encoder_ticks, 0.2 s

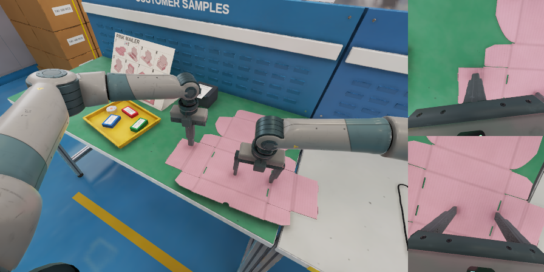R joints 84 24 -102 112 -111 79 -88, 554 -57 17, 18 0 -98, -1 -100 0, 116. L joints 83 35 -97 91 84 -79 58, 648 205 26, 0 0 -100, 4 -100 0, 0. Torso joints 682. Base. Head 14 45. Camera 130 20 610, 68 17 -71, 24 -97 0
3000,2321,882,3317,780,2942,1049,116,2998,2451,943,3079,3009,1150,2711,0,682,0,0,2048,2208,2561

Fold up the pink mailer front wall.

2990,2319,875,3311,766,2934,1051,116,3005,2452,943,3089,3010,1143,2696,0,681,0,0,2048,2208,2561
